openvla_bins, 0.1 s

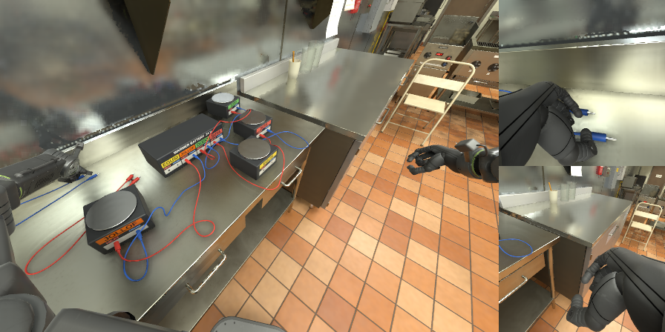R 441 -2 501, -47 39 79, 50 -63 60, 10, tips 14 24 91, 14 56 92, 5 37 62, -8 34 55, -18 33 50. L -656 33 717, 7 31 95, 100 1 -8, 10, tips 14 -24 90, 14 -55 91, 5 -36 62, -8 -34 55, -18 -33 50. Base. Head 10 45. Camera 563, 0 -71 -71

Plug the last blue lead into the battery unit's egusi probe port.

128 128 128 128 128 128 32 128 128 128 128 128 128 128 128 128 128 128 128 128 128 128 127 128 127 128 131 131 31 128 128 128 128 128 128 128 128 128 128 128 128 128 128 128 128 128 128 128 128
